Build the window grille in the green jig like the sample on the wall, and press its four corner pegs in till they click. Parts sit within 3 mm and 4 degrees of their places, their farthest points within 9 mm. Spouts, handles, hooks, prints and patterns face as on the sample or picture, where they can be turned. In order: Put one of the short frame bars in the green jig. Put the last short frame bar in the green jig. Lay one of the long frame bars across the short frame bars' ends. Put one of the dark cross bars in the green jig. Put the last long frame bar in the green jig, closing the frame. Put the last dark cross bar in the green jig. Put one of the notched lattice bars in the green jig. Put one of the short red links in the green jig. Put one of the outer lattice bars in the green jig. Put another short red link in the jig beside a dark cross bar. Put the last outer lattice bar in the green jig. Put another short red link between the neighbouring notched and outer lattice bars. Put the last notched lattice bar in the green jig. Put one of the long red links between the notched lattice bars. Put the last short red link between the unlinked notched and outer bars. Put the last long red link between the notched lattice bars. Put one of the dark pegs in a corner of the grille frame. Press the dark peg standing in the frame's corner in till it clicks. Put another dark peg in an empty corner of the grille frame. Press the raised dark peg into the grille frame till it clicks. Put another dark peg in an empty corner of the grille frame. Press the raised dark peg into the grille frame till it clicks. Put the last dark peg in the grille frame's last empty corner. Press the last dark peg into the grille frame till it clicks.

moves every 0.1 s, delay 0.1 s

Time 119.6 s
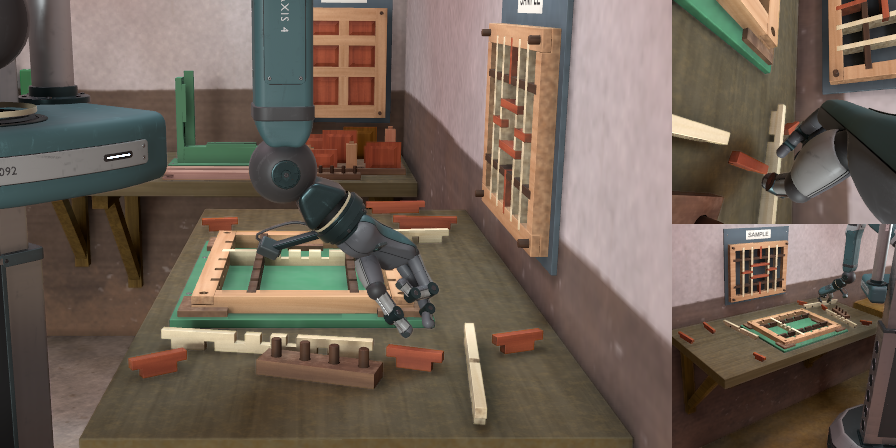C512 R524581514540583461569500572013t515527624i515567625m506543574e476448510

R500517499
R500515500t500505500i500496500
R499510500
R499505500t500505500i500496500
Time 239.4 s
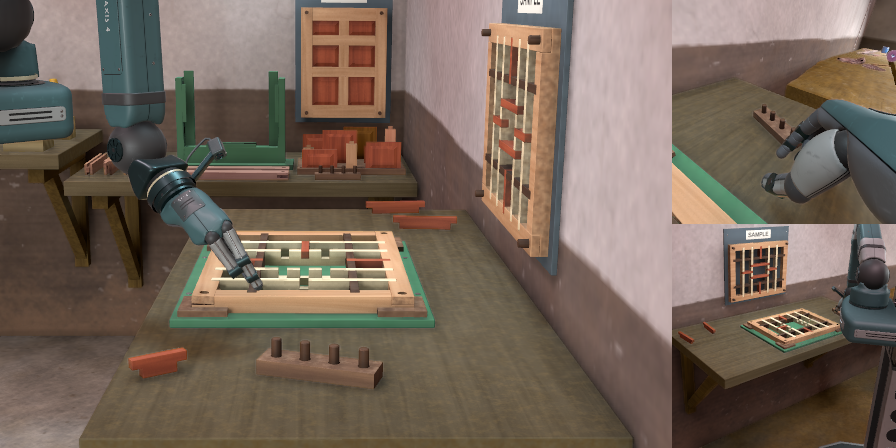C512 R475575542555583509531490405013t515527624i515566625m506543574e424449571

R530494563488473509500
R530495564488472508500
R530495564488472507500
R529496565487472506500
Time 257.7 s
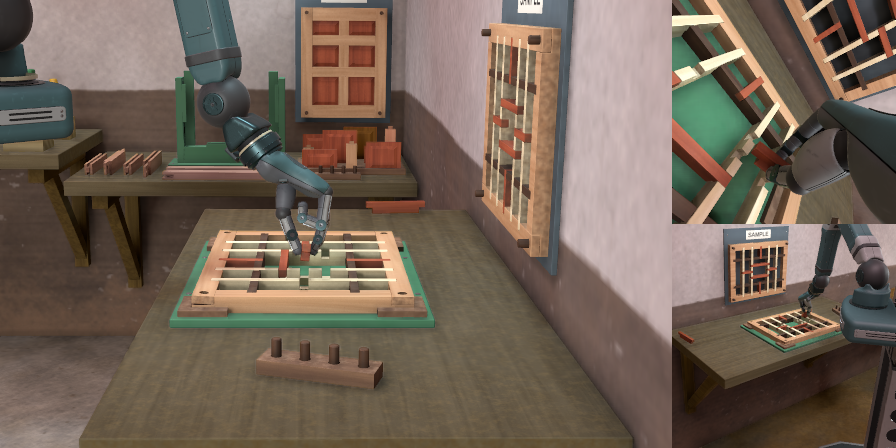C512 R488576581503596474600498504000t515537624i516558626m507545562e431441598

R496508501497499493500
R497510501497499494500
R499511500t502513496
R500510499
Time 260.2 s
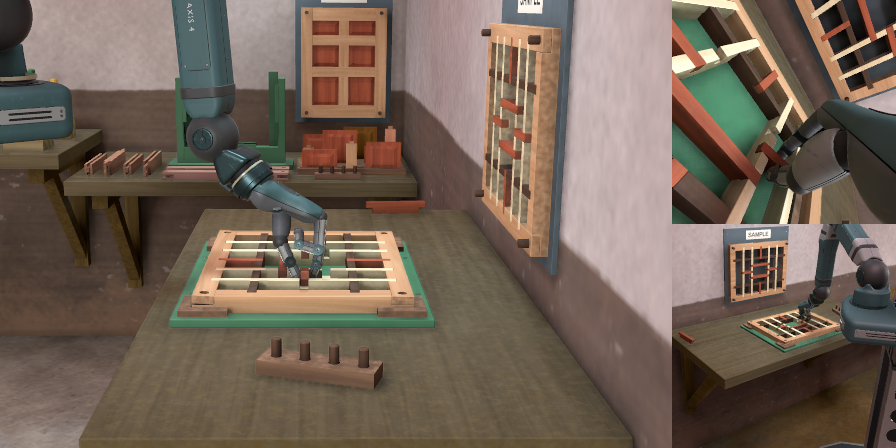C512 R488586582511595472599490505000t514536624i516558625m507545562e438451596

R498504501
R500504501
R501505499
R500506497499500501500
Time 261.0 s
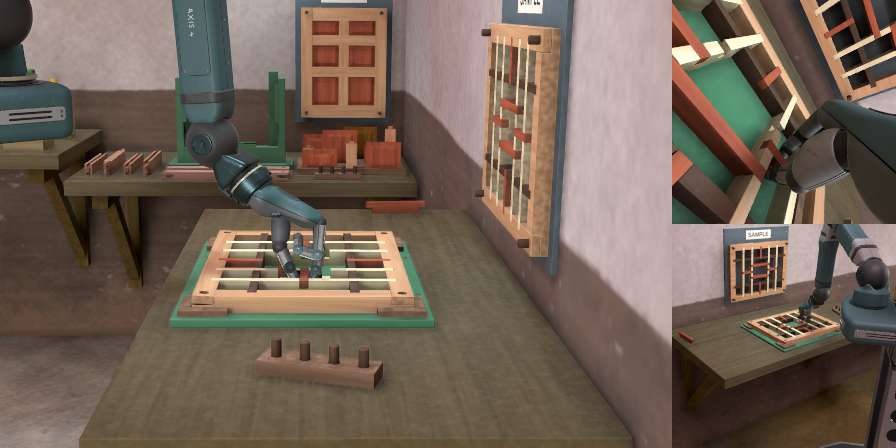C512 R488587581511595471599491505000t515537624i516558626m507545562e439452596

R500502499t502510497i501490497
Rt501503499i501497499
R500501500t500499500i500501500
R500500500t500497500i500503500
R500498500t500495500i499505500
R500496500t500492500i499507500m500499505
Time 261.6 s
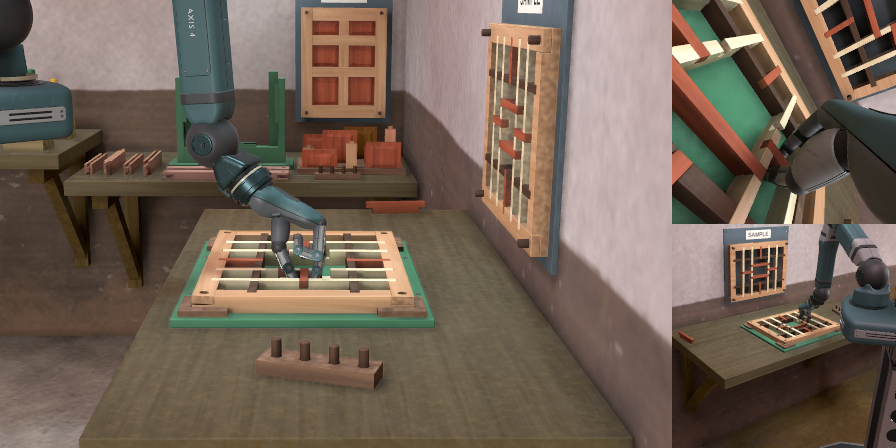C512 R488588581510595471599491505004t516534625i516561626m507545562e439452595

R500495500t499494500i499504500m500499504
R500492500m499499508
R500488501m499500505
R501483506500498500500
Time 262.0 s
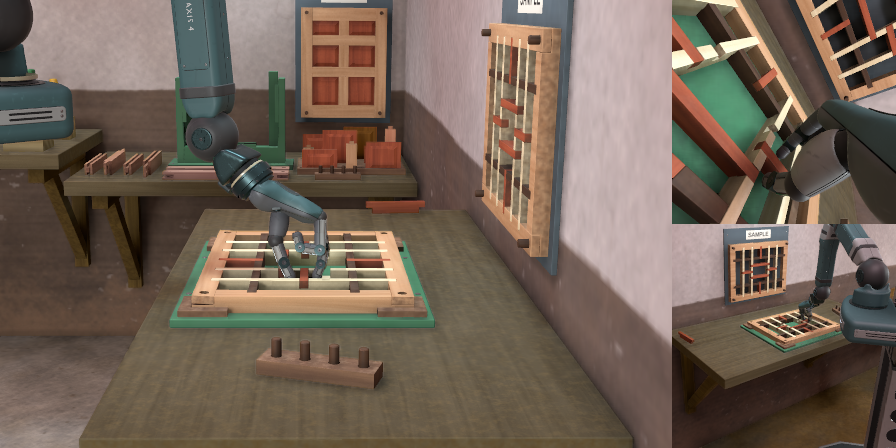C512 R488585581510595471599491505012t515528625i515566626m506544569e438450596

R504479515499495500500m500500502
R508480529498491500500m500500502
R512484544498487501500t500499500i500501500m500500502
R516490556497484501500m500500502
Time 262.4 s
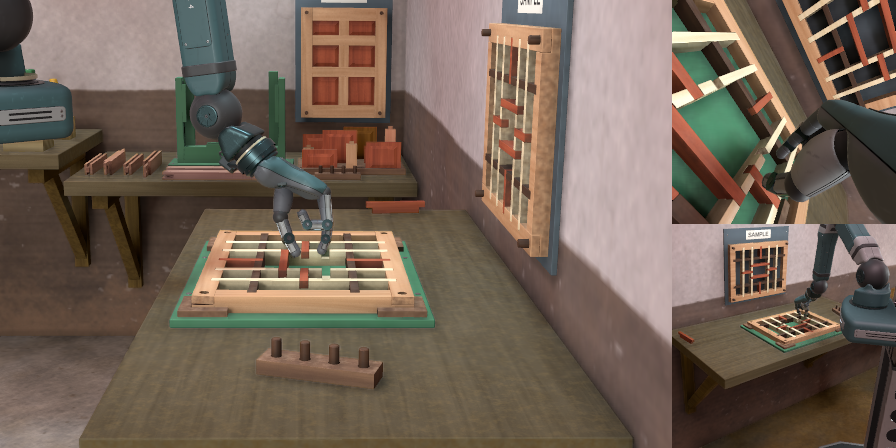C512 R490577589513595470599491514012t515528625i515566626m506544572e434444601

R517494564497482500500m500500502
R518496568497481499500m500500502
R518497569497481499500
R518498569497482499500
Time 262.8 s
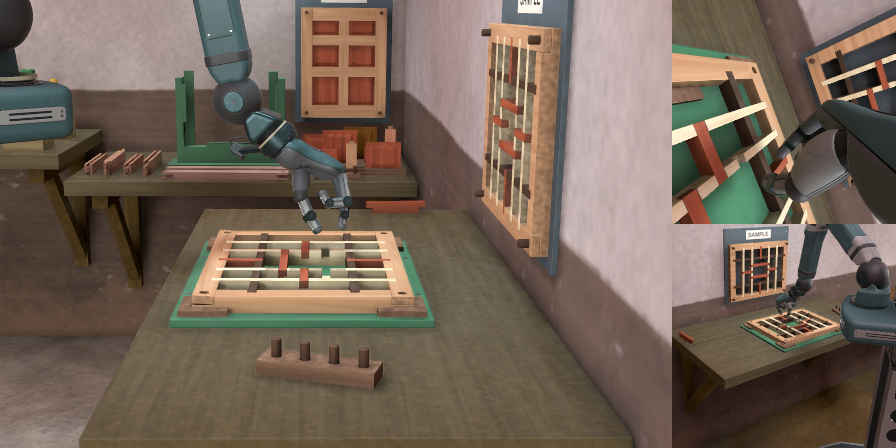C512 R497574615521593470592492540013t515527625i515567626m506543574e435442614

R518498569497482499500
R518498570497483499500
R518499570497483499500
R518500570497484499500
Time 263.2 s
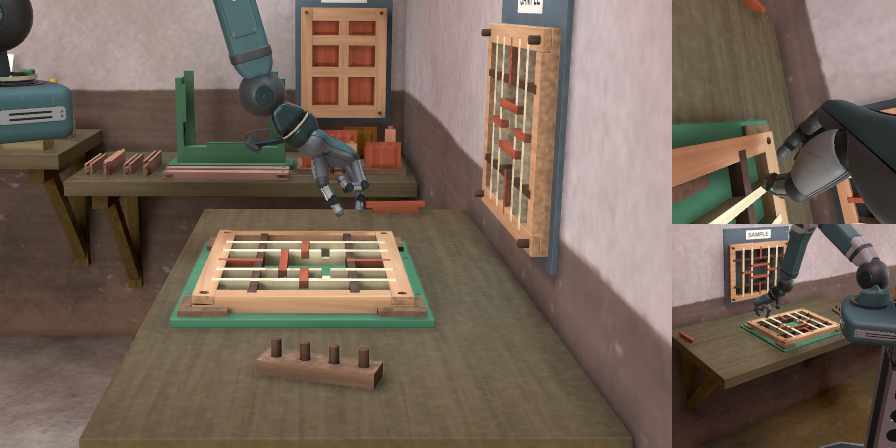C512 R505573643529591472579494562013t515527624i515567626m506543574e435444628

R517501570497484498500
R517502569497485498500
R517502569498486498500
R517503569498487498500
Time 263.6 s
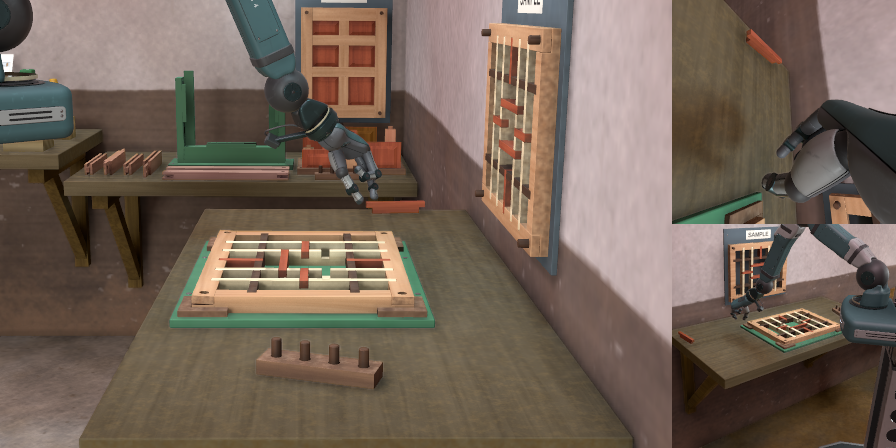C512 R512574671537589475563496578013t515527624i515567626m506543574e435449641

R517504569498487498500
R517504568497487497500
R517505568498488497500
R517506567498489497500
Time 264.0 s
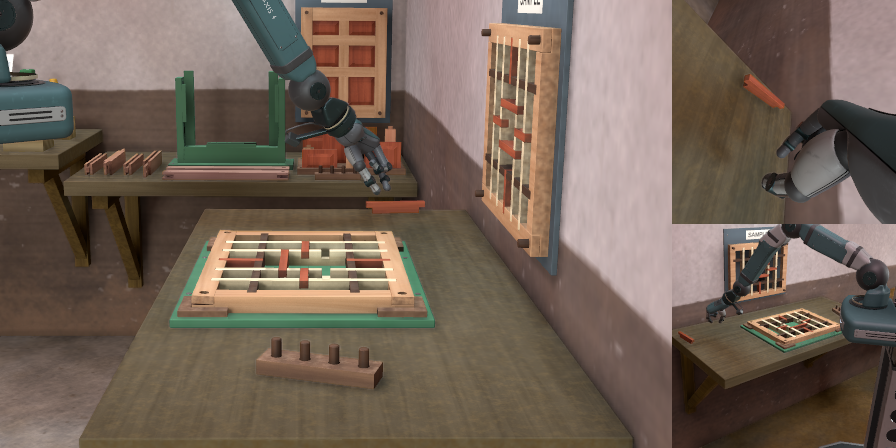C512 R520575699544587478547498588013t515527624i515567626m506543574e436459653

R516507565498489498500
R514509556498491498500
R510511543499493498500
R506511527500496498500
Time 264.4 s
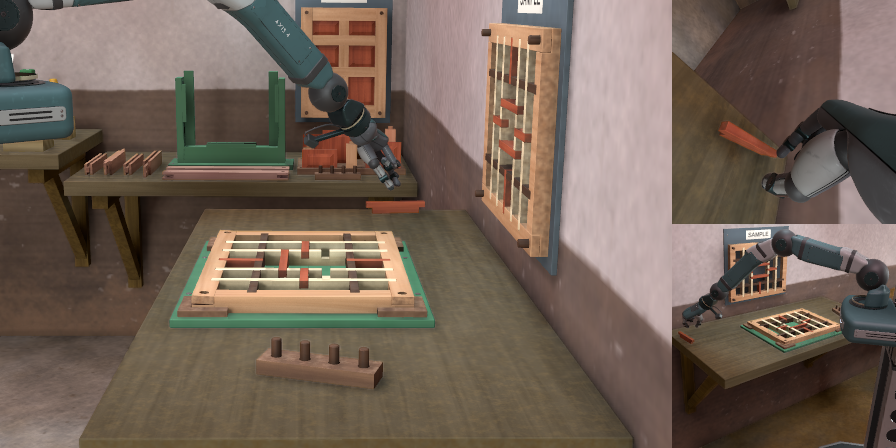C512 R526578723549585482534500594013t515527624i515567626m506543574e436475663

R503509515500498499500
hold
hold
R500500500
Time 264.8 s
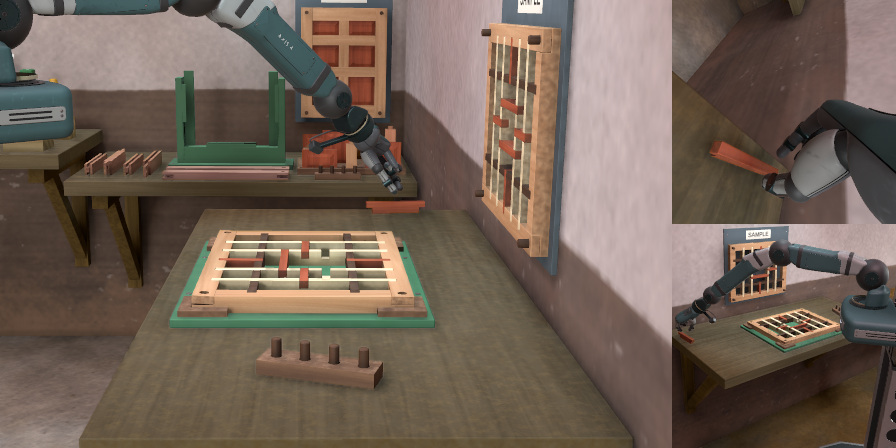C512 R527581729550585483532500595013t515527624i515567626m506543574e436484666

hold
R500502500
R501509500
R501517500
R501520500
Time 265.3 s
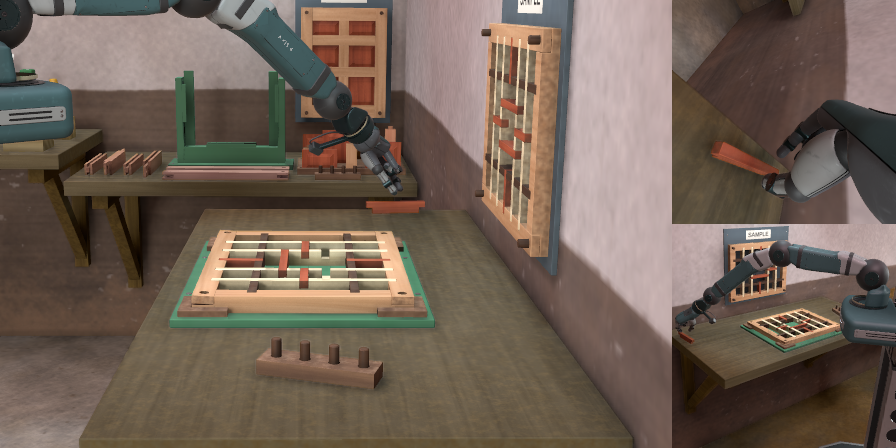C512 R527582729550585483532500595013t515527624i515567626m506543574e437486666

R500516500t501506500i501493500
R500509500
R500505500t500505500i500493500
R500502500t500505500i501493500
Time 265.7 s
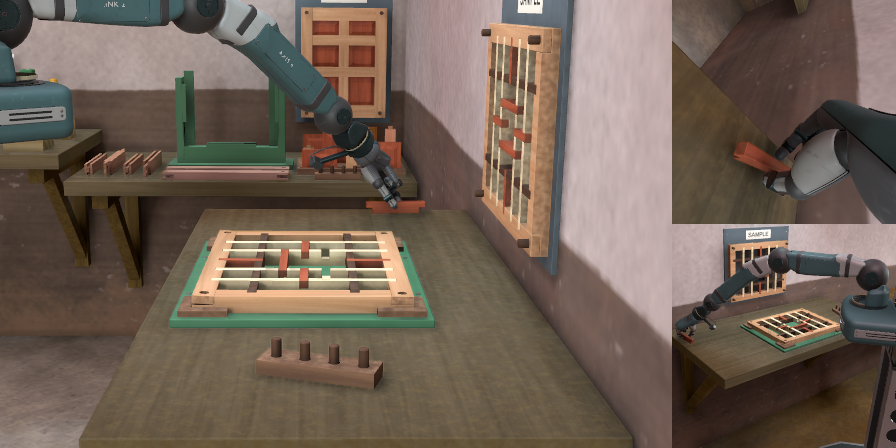C512 R527589729550585483532500595007t515531625i516562626m506543574e437492667

R500502500t500502500i501493500
Rt501503499i501495498
R500502500t501508497i501491496m500500497
Rt502514495i502488494
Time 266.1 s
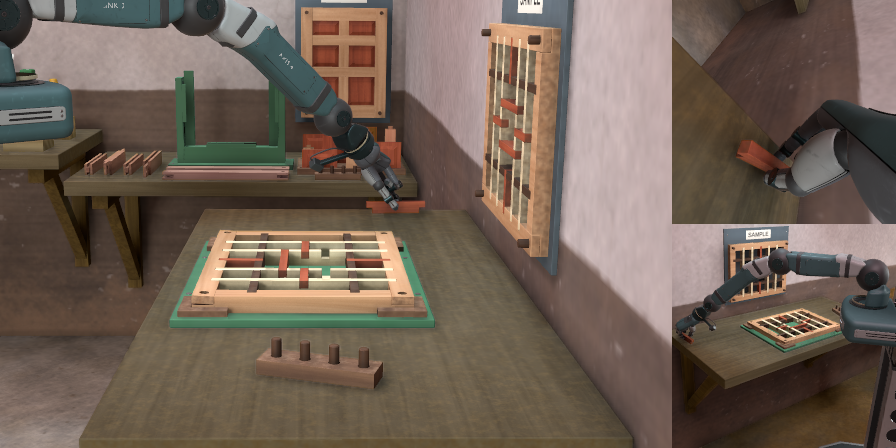C512 R528590729550585483532500595004t515532625i516558627m506544574e437493667

R500499500i502489496m500500497
R500495500t502513496m500500497
R500491500t501512496m500500497
R500489500i501488496m500500497
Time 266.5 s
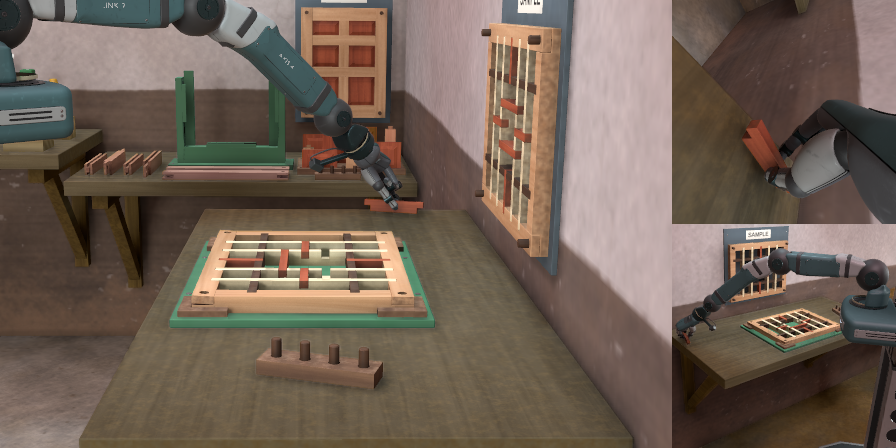C512 R528590729550585483532500595000t516535624i517557625m506544571e437492667

R500486499
R499481498501501500500t501511497i502487495m500500497
R499474494501502501500
R496472483501504502500
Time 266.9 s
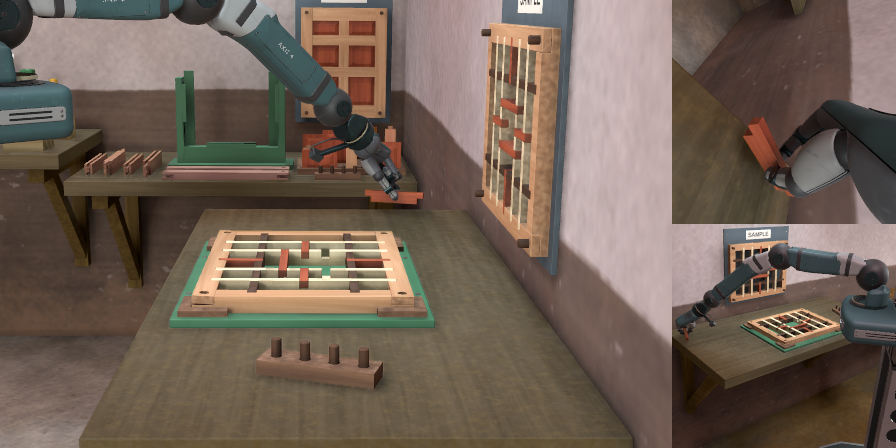C512 R527584729550585483532500595000t516535624i516557626m506544568e437486666

R493474470502506503500m500500497
R489480454503510505500
R487486443504513506500
R486489436504514506500t501512496i502488496m500501498
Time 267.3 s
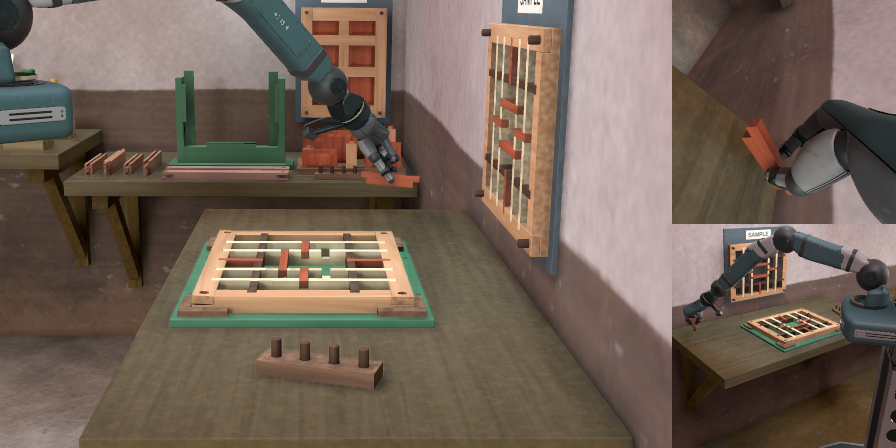C512 R524574717545587482540498591001t516535624i516556625m506544564e436470661

R485491433504515506500
R485492432504516507500
R485493432505517507500
R486494431505518506500
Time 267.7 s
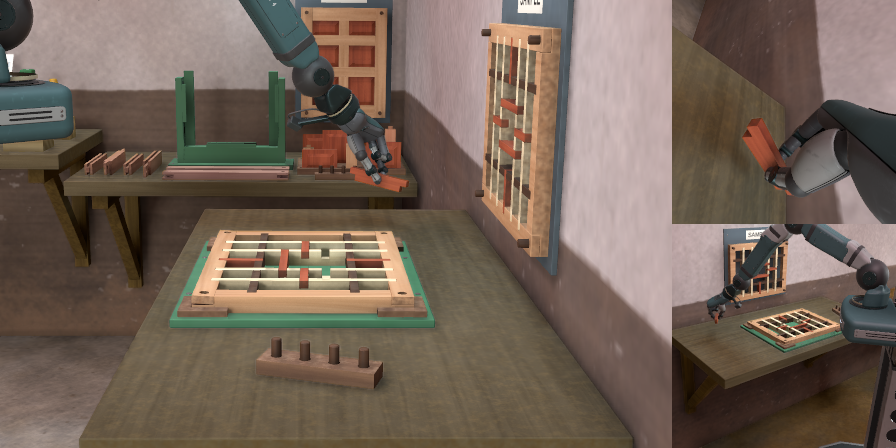C512 R518570691534592479559497581001t516535624i516557626m506545562e435454650

R486495430505519506500
R486496430505519506500
R485497430505520505500
R485498430505520505500
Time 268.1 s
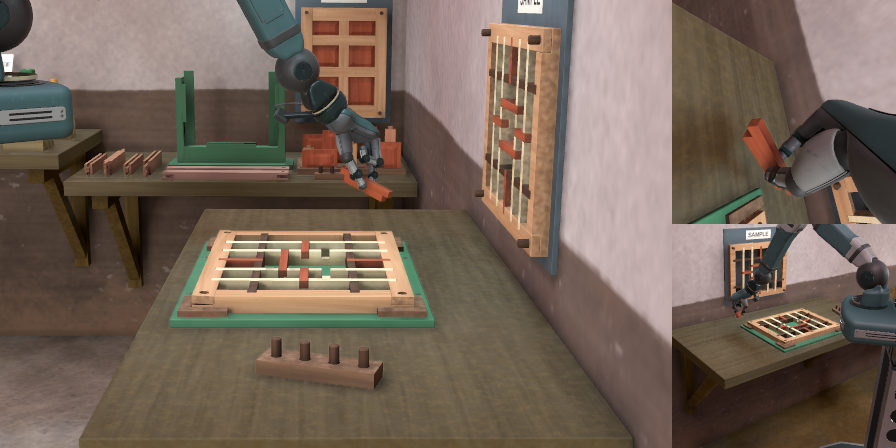C512 R511567663520596479578497562001t516535624i516557626m506545562e433444638

R485499429505521505500
R485500429505522504500
R485501428505522504500
R485502428505523504500
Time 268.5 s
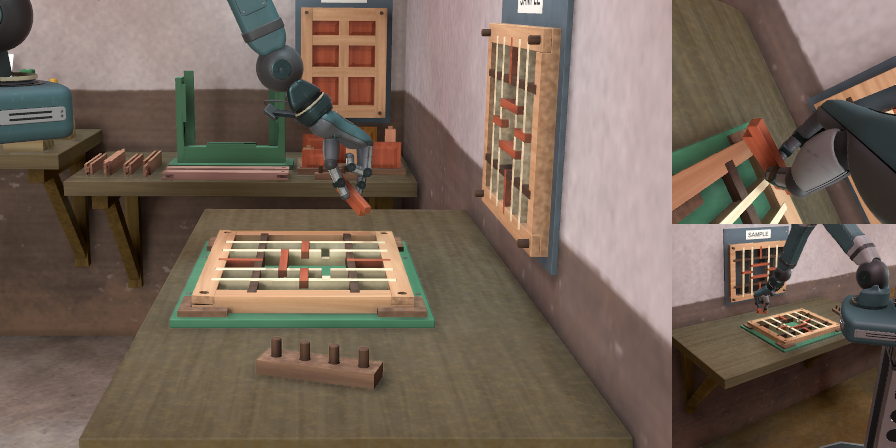C512 R504567635509598483593498536001t516535624i516557626m506545562e431438625

R485503430506523503500
R486506439505520502500
R489508449504517502500
R493508464502511502500
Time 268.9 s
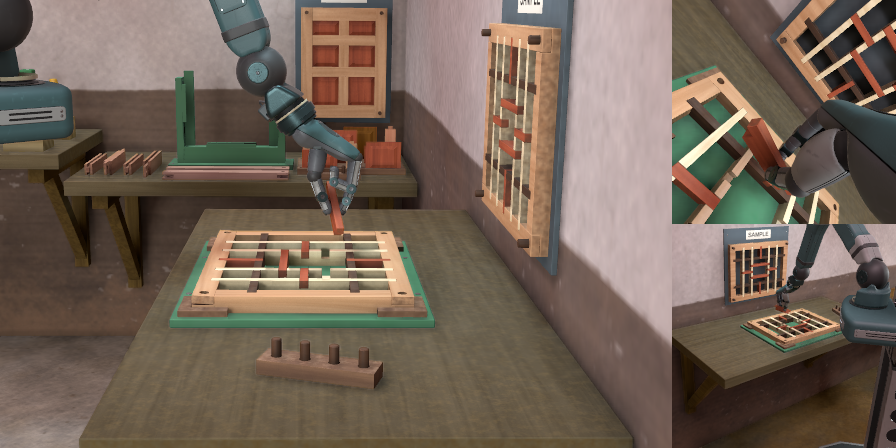C512 R498568609500600490600500506001t516535624i516557626m506545562e430437612

R496507479501506501500
R498504490
R499501496500501500500
R500500498
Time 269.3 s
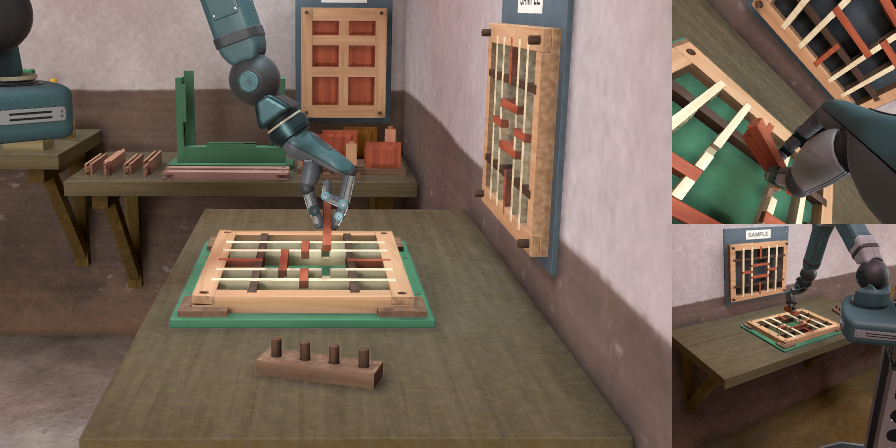C512 R496571600497600493600502495001t516535624i516557626m506545562e431438607

hold
R500501499
R499506500499500497500
R497511500499500495500
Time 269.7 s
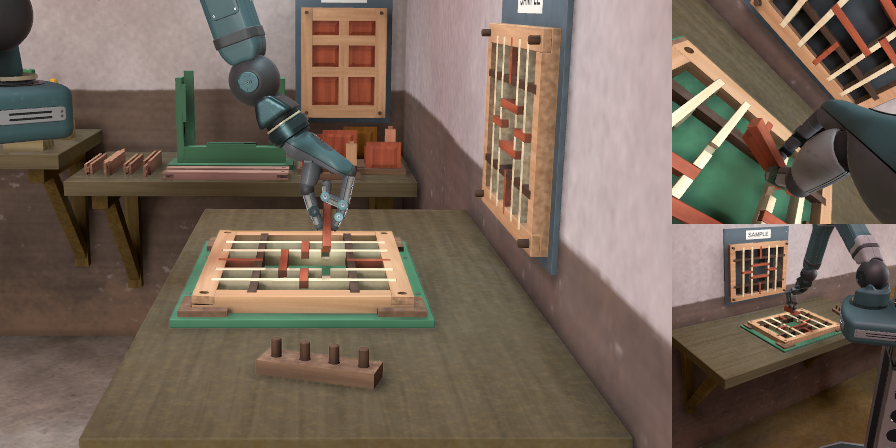C512 R496571599497600493600502495001t516535624i516557626m506545562e431438607

R498514501499500496500
R499514500
R500512500
R500511500
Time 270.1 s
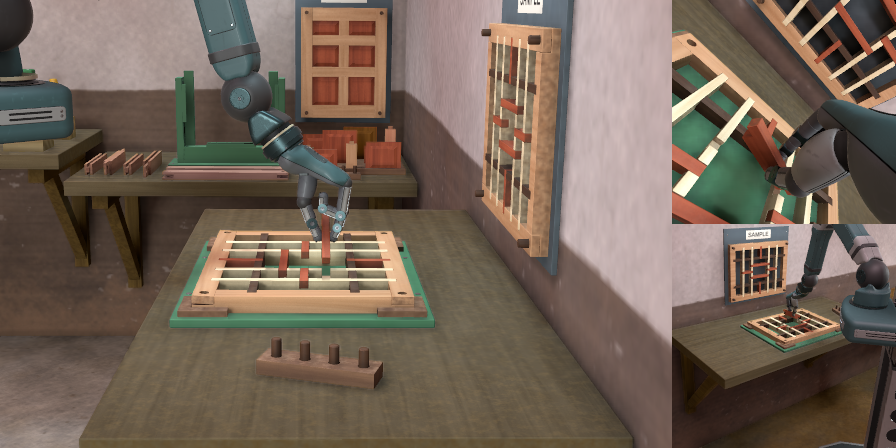C512 R495576599502600492600497495001t516535624i516557626m506545562e434442606

R500511503
R500513505501500500500
R500512506
R500510505
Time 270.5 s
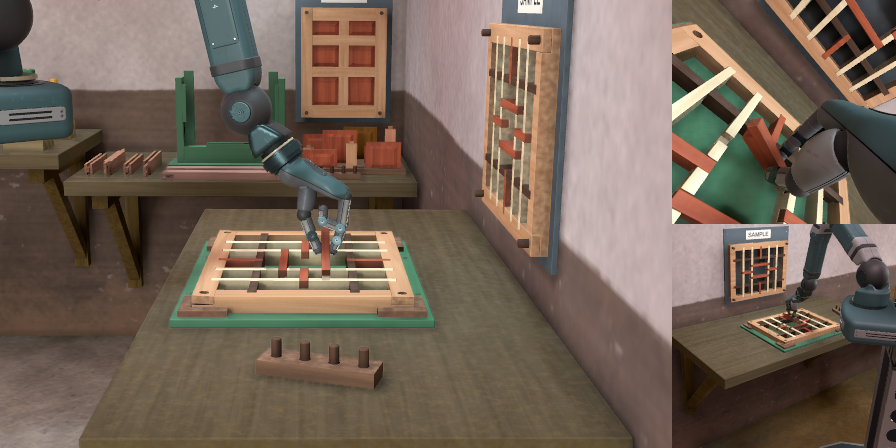C512 R495581600502600492600497495001t516535624i516557626m506545562e437446606

R500507503
R500506501
R500505500
R500505499
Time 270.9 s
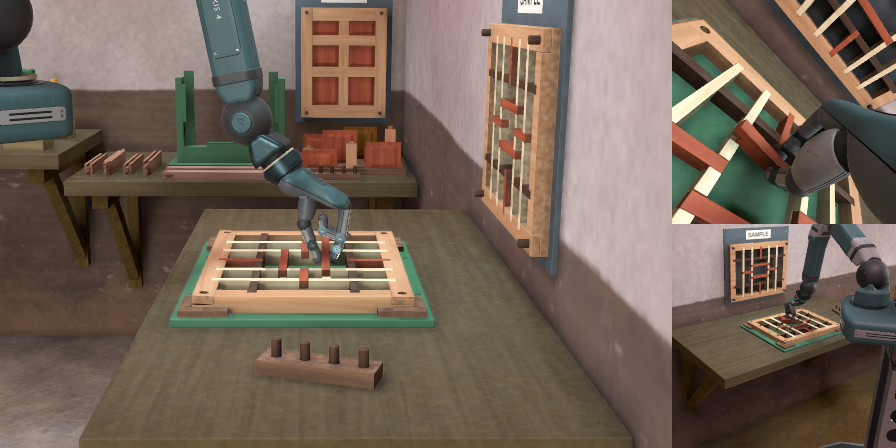C512 R495585601502600493600497495001t516535624i516557626m506545562e439449606

Rt502511496
hold
hold
R500500498
R500498495499500500500
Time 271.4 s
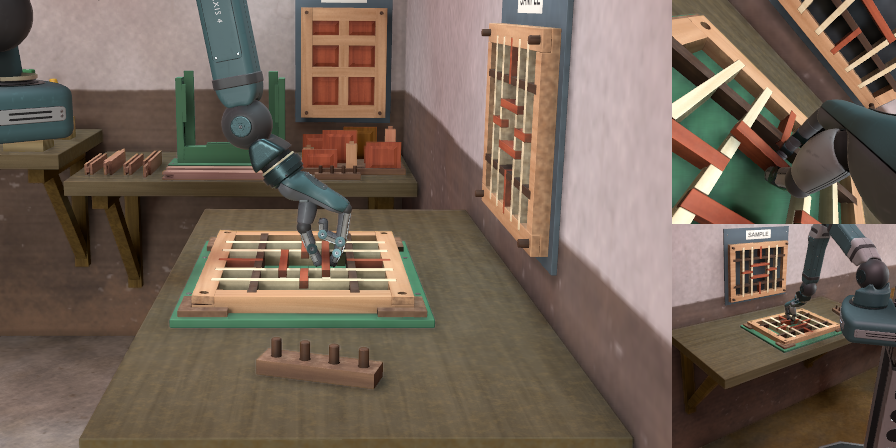C512 R495586601503600493600497495001t516535624i516556626m506545562e439450606

R500499494
R499500496
R500502498
R500504499
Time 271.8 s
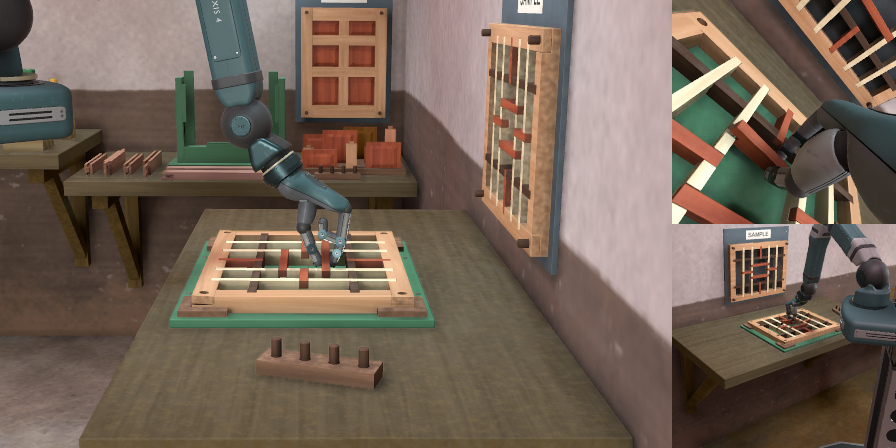C512 R495585599503600492600497495001t516535624i516556626m506545562e439449605

R498503499
R497502499
R500502499
R503502499
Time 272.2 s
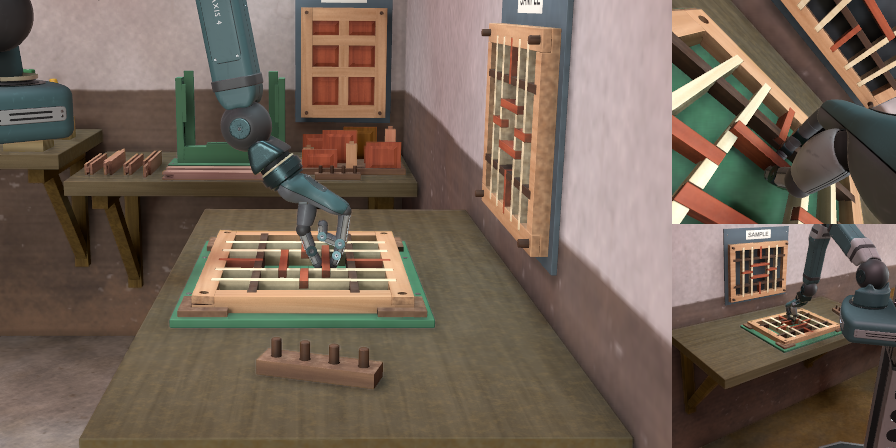C512 R495586599503600492600497495001t517535623i516557626m506545562e440450605

R502502499
R499502500
R499503501
R499504503
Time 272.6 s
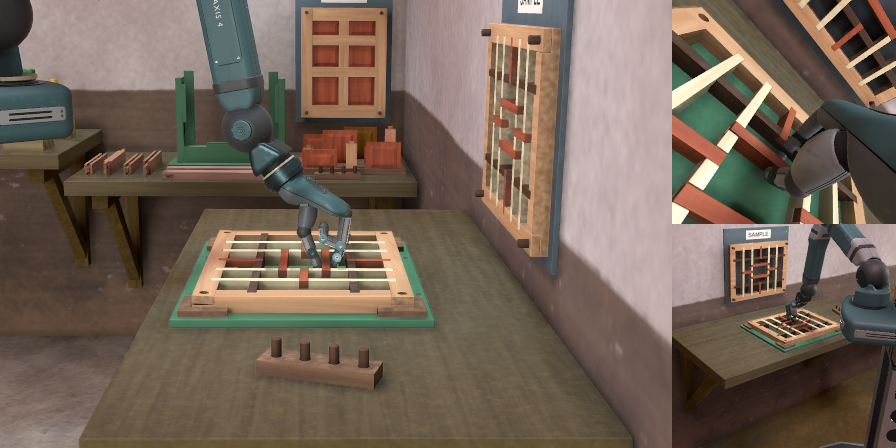C512 R496587599502600492600497495001t517534624i517556625m506545562e440451605

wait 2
R499503501
hold
Rt502509498i501491497
R499502501t501503499i501497499
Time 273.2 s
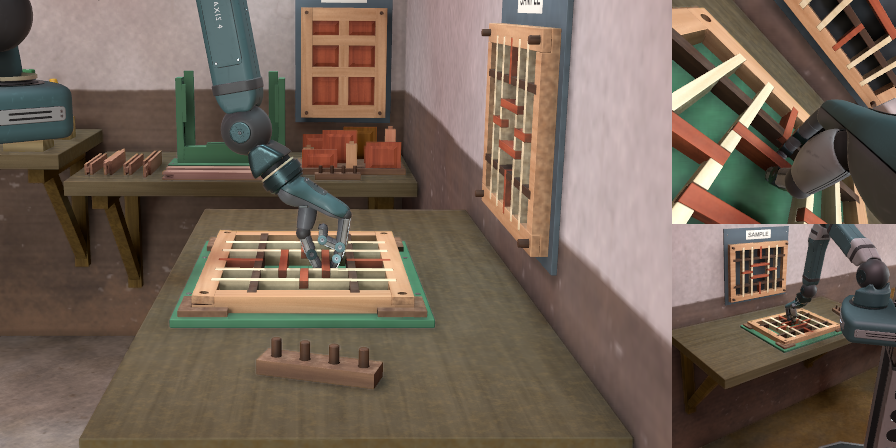C512 R495588600503600492600497495001t515535623i516557626m506545562e440451605

R500501501t500499500i500501500
R500500501t500497500i500503500
R500498501t500495500i499504500
R500496500t500493500i499508499m500499505
R500495500t500496501m500499504
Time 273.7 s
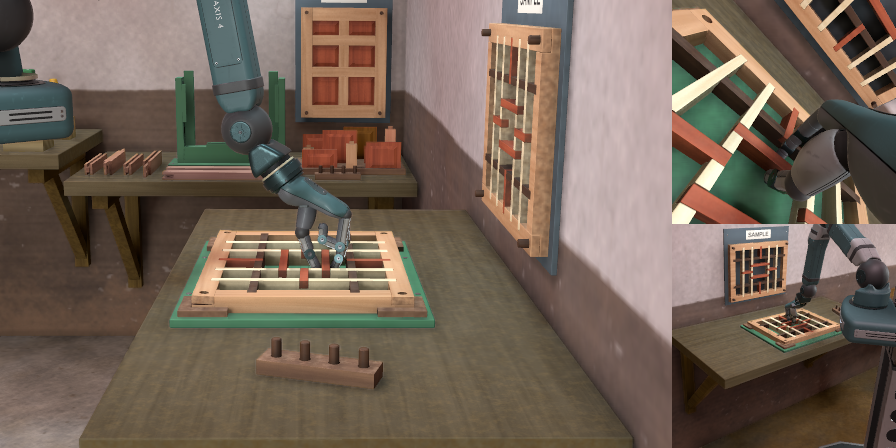C512 R495587600503600492600497495007t515531624i516560626m506545562e440451606

R500492500t500499501i499504500m500499508
R500489499m500500505
R499484494500502500500m500500503
R498480487501504500500i500499500m500500502
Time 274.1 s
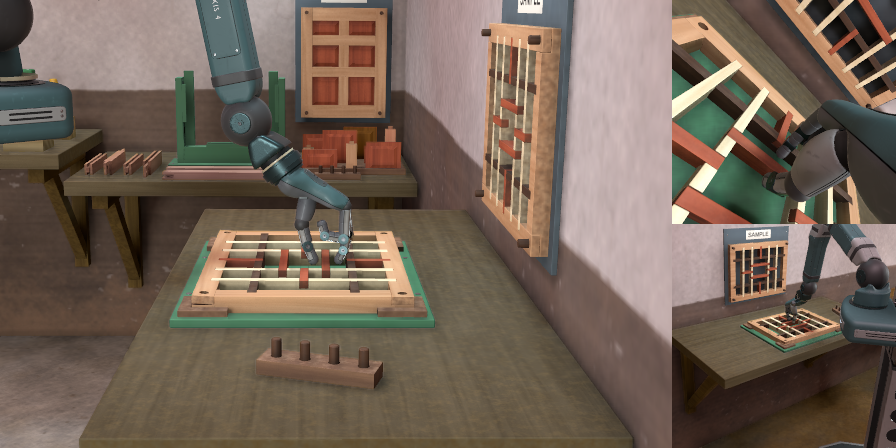C512 R495584600503600492600497495012t515528624i515566626m507544570e439448606

R496480474501507500500m500500502
R494482460501510501500i500498500
R493487447501513501500m500500502
R492491438501514500500i500499500m500500502
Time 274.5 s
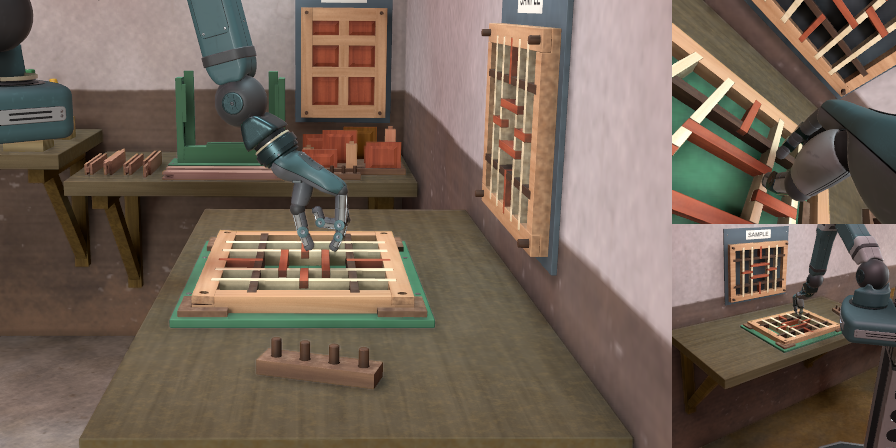C512 R494576588501600494599498483011t515528625i515565626m507544572e433442601

R491494434501515500500
R490496433501515500500
R490498433501515500500
R490499432501515500500
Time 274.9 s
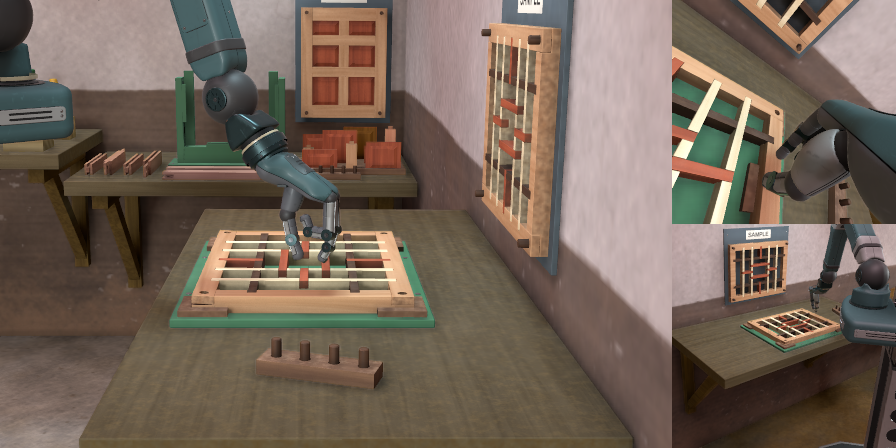C512 R491573561500600495593498462011t515528625i515565626m507543574e429442589

R489501432501514500500
R489503433501513500500
R489505434501513500500
R490506435501512500500
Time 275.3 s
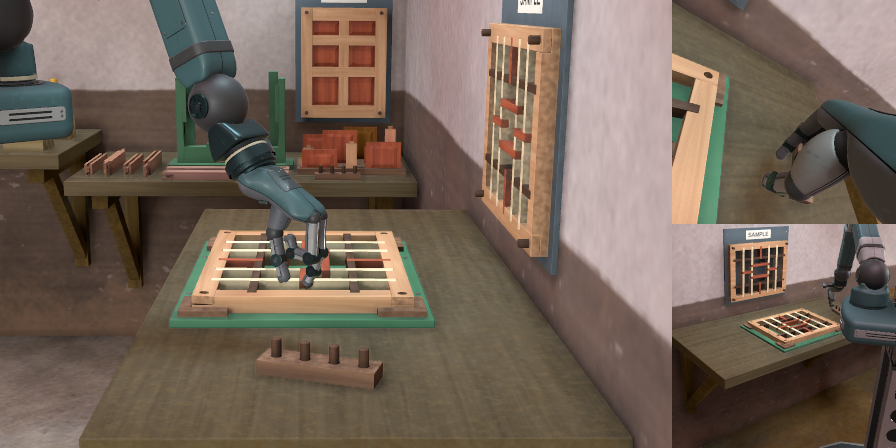C512 R487574534499600497583500444011t515528625i515565626m507543574e425445577

R491507443500510500500
R492509455500508500500
R494509471500505499500
R496507484
